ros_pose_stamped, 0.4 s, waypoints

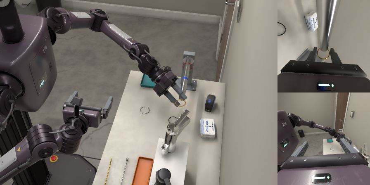R 375 -142 439, 1 98 -21, 100 -1 2, 110. L 644 152 173, 77 -48 -41, 47 0 88, 45. Camera 702 -902 1303, -15 68 -72, 98 21 -1
right_pose: {position: {x: 0.3752, y: -0.1420, z: 0.4391}, orientation: {x: -0.550, y: -0.552, z: -0.450, w: 0.436}}
right_gripper: {position: 0.1100}
left_pose: {position: {x: 0.6444, y: 0.1523, z: 0.1727}, orientation: {x: 0.677, y: 0.497, z: 0.202, w: 0.504}}
left_gripper: {position: 0.0446}

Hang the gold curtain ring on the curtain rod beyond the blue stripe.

right_pose: {position: {x: 0.3751, y: -0.1417, z: 0.4392}, orientation: {x: -0.550, y: -0.552, z: -0.450, w: 0.436}}
left_pose: {position: {x: 0.6451, y: 0.2851, z: 0.1729}, orientation: {x: 0.677, y: 0.497, z: 0.202, w: 0.503}}
left_gripper: {position: 0.0387}
